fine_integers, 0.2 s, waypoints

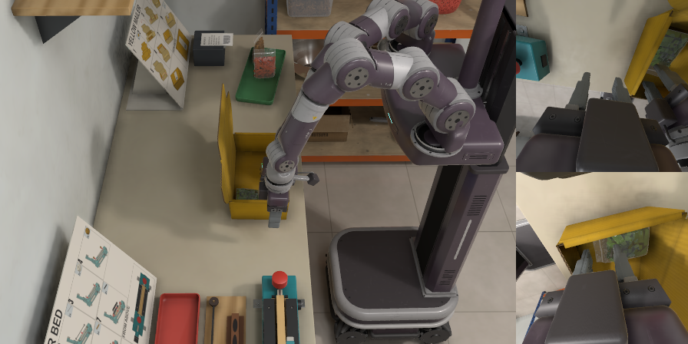R 472 154 53, 21 0 -98, 98 -3 21, 40. L 469 282 114, 7 0 -100, -2 -100 0, 42. Base. Camera 532 1272 1344, -2 -68 -73, -100 2 0
47177,15378,5300,21373,20816,2209,3993,46899,28197,11441,-31387,321,-1105,4197,0,0,0

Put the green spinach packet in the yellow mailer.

46889,15430,4880,21777,21191,1694,3992,46935,28197,11422,-31393,320,-1104,4197,-7,7,1
